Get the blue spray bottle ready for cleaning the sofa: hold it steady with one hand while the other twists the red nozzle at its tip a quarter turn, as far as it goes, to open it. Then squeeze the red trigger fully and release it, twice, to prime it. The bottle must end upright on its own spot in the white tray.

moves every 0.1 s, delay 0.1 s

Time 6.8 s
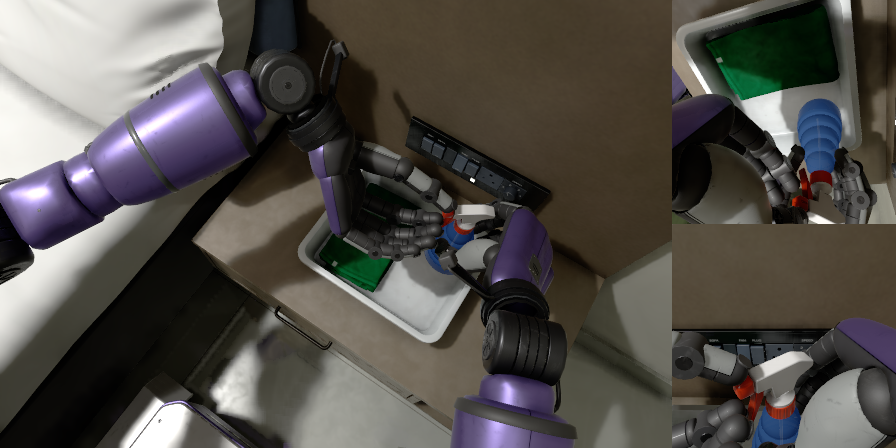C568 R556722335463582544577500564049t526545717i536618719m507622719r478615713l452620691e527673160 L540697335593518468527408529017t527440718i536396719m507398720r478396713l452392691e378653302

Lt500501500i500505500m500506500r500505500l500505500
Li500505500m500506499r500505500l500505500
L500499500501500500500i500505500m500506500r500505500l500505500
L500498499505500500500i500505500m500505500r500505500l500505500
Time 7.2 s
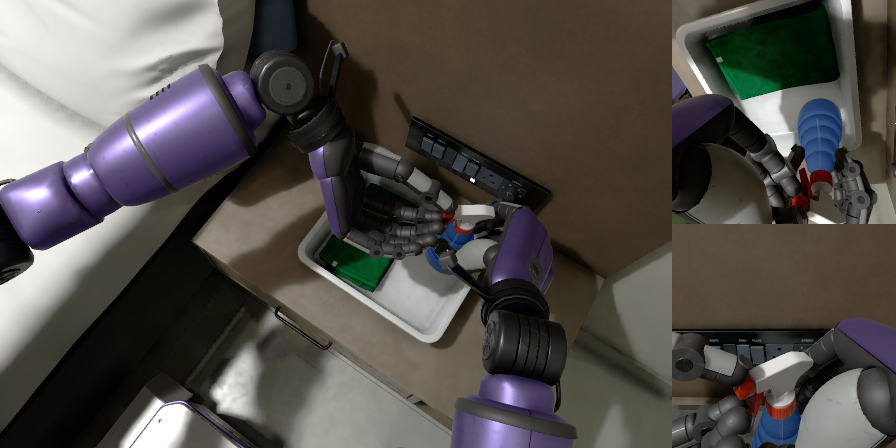C568 R556722335463582544577500564049t526545717i536618719m507622719r478615713l452620691e527673160 L540698335593518469527408529012t526442718i537401720m507406719r478402713l452399691e378653302

L499498499510500500500t500492498i500502499m500500499r500506500l500506500
L499497498517500500500t501482495i500506497m500501498l500504500
L500497497522500500500t502473491i499511495m500503497
L500498496525499500500t503475492i499514495e490505500
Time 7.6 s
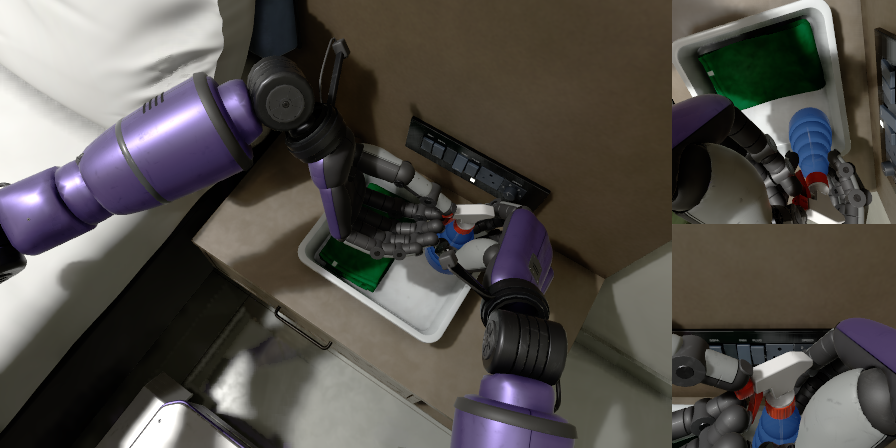C568 R555722335463582544577500564049t526545717i536619719m507622719r478615713l452620691e527673160 L540697335593525474528404505006t526437717i537401719m507408718r478408713l452404691e373656302

L499499496526499500500i499516495m500504499r500501500l500501500
L499500496526500500500
L500501496526500500500t503477493i499517494m500502500r500502500l500502500
L500501496526500499500
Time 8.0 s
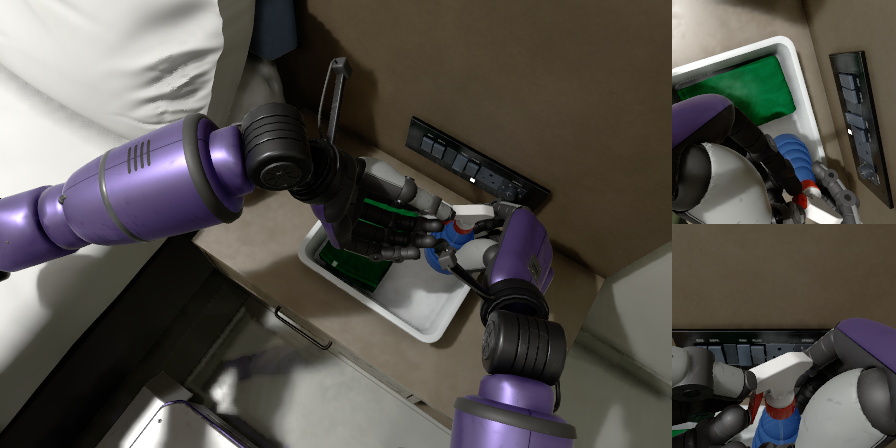C568 R556722335463582544577500564050t526544717i536619719m507622719r478615713l452620691e527673160 L540697335593535487529410466004t526436717i537401720m507412717r478409713l452405691e367660300

L499502495526500499500e496507491
L500502495526500499500e498507491
L500502496527499500500e501507488
L500503496526499500500e502508487
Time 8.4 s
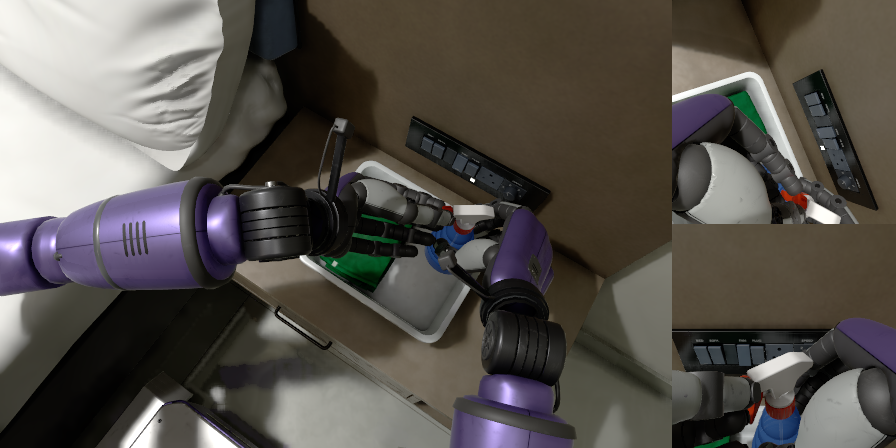C568 R556722335464582544577499564050t526544717i536619719m507622719r478615713l452620691e527673160 L540698334593537502528433432003t525436717i537401720m507413716r478410713l452406691e364663296

L499503496526499499500e502508486
L500504497526499499500e503507486
L500503497526499499500e505506486
L499503497523500500500t504477493i498518494m500501500
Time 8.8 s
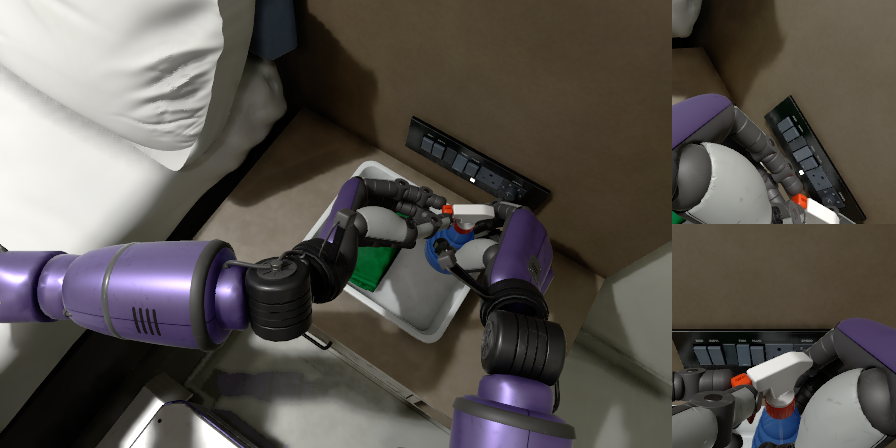C568 R556722335464582544577499564050t526544717i536619719m507622719r478615713l452620691e526673160 L540698334593533517529466411003t525436717i537401720m507413716r478410713l452406691e363667291

L499503497519500500500
L500503498513499499500
L500503499508499499500
L499502500504500500500
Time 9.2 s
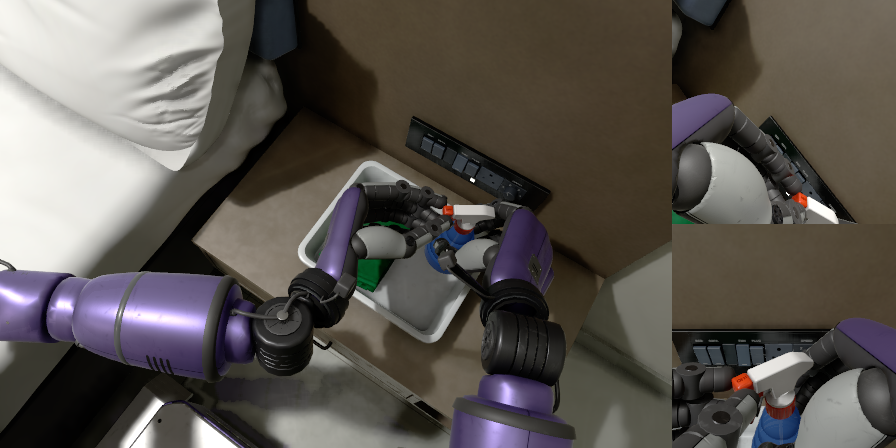C568 R556722335464582545577499564050t526545717i536619719m507622719r478615713l452620691e526673160 L540698334593528524529487405002t527435717i537399721m507414716r478410713l452406691e364668287

hold
hold
Li499521492
Rt501513498i500491498m500496499 Lt501484495i499516495
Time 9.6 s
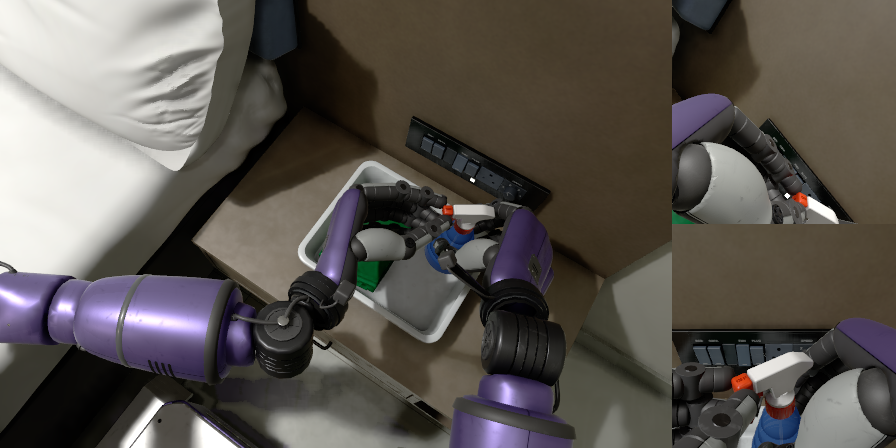C568 R556722335464582545577499564050t526545717i536619719m507622719r478615713l452620691e526673160 L540698334593528525529488405002t528435717i537399721m507414716r478410713l452406691e364668287

Rt500504499i500497499m500499499 Lt500495498i500505498
R500498499t500499500i500501500m500501500r500501500l500501500 Lt500501500i500499500m500499500r500499500l500499500
Rt500498500i500502500m500502500r500503500l500503500 Lt500502500i500498500m500497500r500497500l500497500
Rt500498500i500503500m500504500r500504500l500504500 Lt500502500i500496500m500496500r500496500l500496500
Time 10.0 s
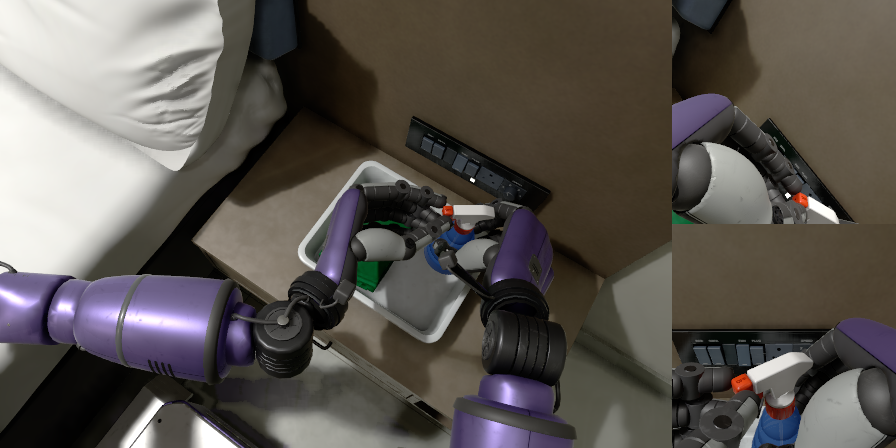C568 R556722335463582544577500564054t526542717i537621720m507623719r478616713l452621691e527673160 L540699334593528524529487405006t528437718i537397721m507413716r478409713l452405691e364668287

Rt500497500i500503500m500505500r500505500l500505500 Lt500503500i499496500m500495500r500495500l500495500
Rt500487500i500513500m500513500r500516500l500516500 Lt499512500i500490499m500485501r501490499l498484500
Rt500486500i500514500r500516500l500516500 Lt499519500i500485499m500481501r500481500l498478500
Rt500489500i500511500m500507500r500514500l500513500 Lt499518500i500485499m500473503r500474500l500479500
